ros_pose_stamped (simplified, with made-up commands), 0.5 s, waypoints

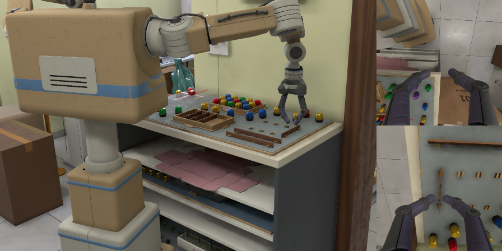R 357 -532 60, 0 0 -100, 34 94 0, 14, tips 0 -16 146, 0 15 146. L 316 258 186, -1 0 -100, 26 97 0, 35, tips 0 26 147, 0 -25 146. Base. Camera -1097 -814 550, 86 40 -32, 40 -91 -4
right_pose: {position: {x: 0.3569, y: -0.5318, z: 0.0600}, orientation: {x: -0.173, y: -0.985, z: -0.002, w: 0.002}}
right_gripper: {position: 0.0140}
right_thumb: {thumb_x: 0.0000, thumb_y: -0.0156, thumb_z: 0.1461}
right_index: {index_x: 0.0000, index_y: 0.0150, index_z: 0.1464}
left_pose: {position: {x: 0.3158, y: 0.2582, z: 0.1858}, orientation: {x: -0.129, y: -0.992, z: 0.000, w: 0.003}}
left_gripper: {position: 0.0348}
left_thumb: {thumb_x: 0.0000, thumb_y: 0.0260, thumb_z: 0.1465}
left_index: {index_x: 0.0000, index_y: -0.0254, index_z: 0.1465}
base: {forward: 0.0000, left: 0.0000, turn_left: 0.000}

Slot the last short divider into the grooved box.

right_pose: {position: {x: 0.3590, y: -0.5304, z: 0.0292}, orientation: {x: -0.173, y: -0.985, z: -0.002, w: 0.002}}
right_gripper: {position: 0.0147}
right_thumb: {thumb_x: 0.0000, thumb_y: -0.0161, thumb_z: 0.1460}
right_index: {index_x: 0.0000, index_y: 0.0149, index_z: 0.1465}
left_pose: {position: {x: 0.3157, y: 0.2583, z: 0.1858}, orientation: {x: -0.129, y: -0.992, z: 0.000, w: 0.003}}
left_gripper: {position: 0.0347}
left_thumb: {thumb_x: 0.0000, thumb_y: 0.0260, thumb_z: 0.1466}
left_index: {index_x: 0.0000, index_y: -0.0252, index_z: 0.1470}
